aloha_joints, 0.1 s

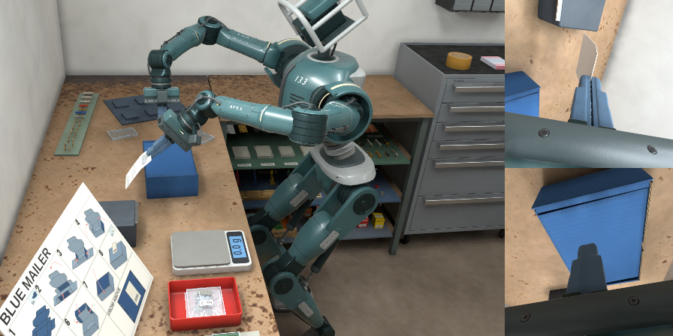R joints 109 30 -108 84 117 -70 -37, 525 -83 149, 3 30 -95, -100 7 0, 0. L joints 114 47 -111 107 62 -56 -24, 595 192 201, 73 -8 -67, 67 -7 74, 0. Torso joints 314. Base. Camera 749 1500 913, -28 -82 -50, -96 29 6
[1.989, 0.822, -1.936, 1.863, 1.079, -0.979, -0.424, 0.00, 1.898, 0.516, -1.878, 1.466, 2.049, -1.214, -0.648, 0.00, 0.314, 0.000, 0.000, 0.000]

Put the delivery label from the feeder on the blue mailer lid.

[1.992, 0.721, -1.920, 1.932, 1.033, -1.067, -0.256, 0.00, 1.898, 0.517, -1.878, 1.466, 2.049, -1.214, -0.648, 0.00, 0.314, 0.000, 0.000, 0.000]
